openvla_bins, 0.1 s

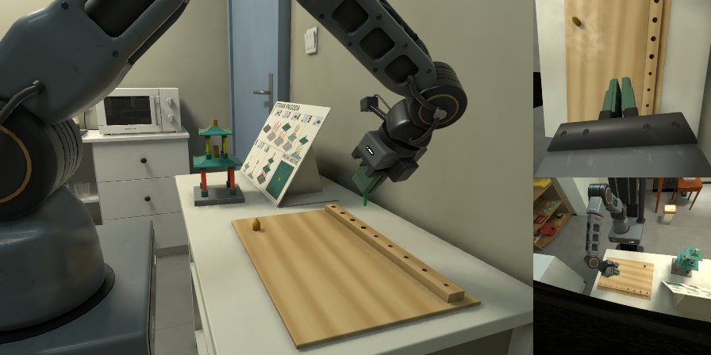R 176 8 589, -28 64 72, 88 -13 46, 5. Base. Camera 320, 0 -96 -27

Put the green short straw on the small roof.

114 115 141 128 128 128 1 128 128 128
